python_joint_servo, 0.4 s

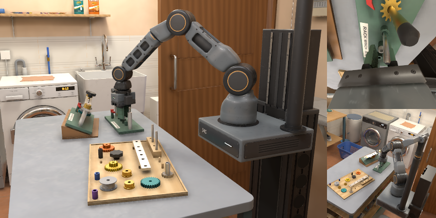R joints 44 42 92 0 46 26, 424 -345 52, 0 0 -100, -94 -34 0, 23. Torso joints 537. Base. Camera 804 1060 439, -36 -90 -24, -93 38 0
arm.servo_j([0.760, 0.736, 1.609, 0.001, 0.801, 0.461])
arm.gripper.move(0.023)
torso.move(0.537)
base.move(0.000, 0.000, 0.000)

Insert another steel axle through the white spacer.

arm.servo_j([0.744, 0.629, 1.634, 0.001, 0.883, 0.451])
arm.gripper.move(0.022)
